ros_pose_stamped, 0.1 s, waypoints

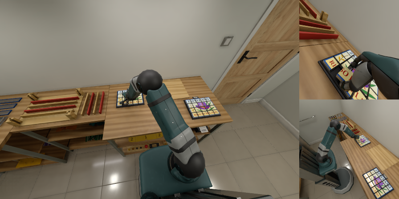R 617 294 56, 3 13 -99, 95 31 7, 26, tips 15 18 124, 15 74 125, 6 45 63. Base. Head -8 51. Camera 15 163 796, 62 -9 -78, -14 -99 0
pose: {position: {x: 0.6174, y: 0.2936, z: 0.0558}, orientation: {x: -0.586, y: -0.807, z: -0.063, w: 0.025}}
gripper: {position: 0.0262}
thumb: {thumb_x: 0.0151, thumb_y: 0.0181, thumb_z: 0.1240}
index: {index_x: 0.0151, index_y: 0.0741, index_z: 0.1252}
middle: {middle_x: 0.0064, middle_y: 0.0445, middle_z: 0.0626}
base: {forward: 0.0000, left: 0.0000, turn_left: 0.000}
head: {pan: -0.141, tilt: 0.891}

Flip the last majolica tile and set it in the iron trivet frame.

pose: {position: {x: 0.6205, y: 0.3132, z: 0.0500}, orientation: {x: -0.607, y: -0.785, z: -0.112, w: 0.044}}
gripper: {position: 0.0122}
thumb: {thumb_x: 0.0161, thumb_y: 0.0294, thumb_z: 0.1223}
index: {index_x: 0.0162, index_y: 0.0637, index_z: 0.1234}
middle: {middle_x: 0.0064, middle_y: 0.0445, middle_z: 0.0625}
base: {forward: 0.0001, left: 0.0000, turn_left: 0.001}
head: {pan: -0.144, tilt: 0.878}
